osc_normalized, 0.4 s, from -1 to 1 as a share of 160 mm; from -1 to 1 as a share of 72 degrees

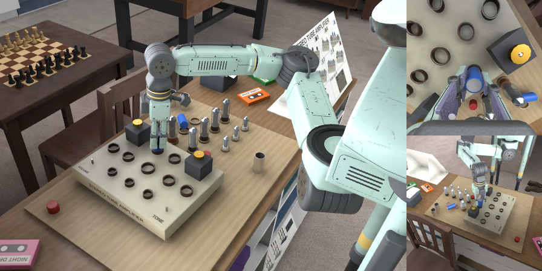R 703 -40 112, 5 4 -100, 72 -70 1, 27. Base. Camera 170 595 785, 40 -67 -62, -84 -54 4

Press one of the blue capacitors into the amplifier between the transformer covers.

[-0.001, -0.001, 0.027, 0.000, 0.000, 0.000, 0.74, 0.000, 0.000, 0.000]
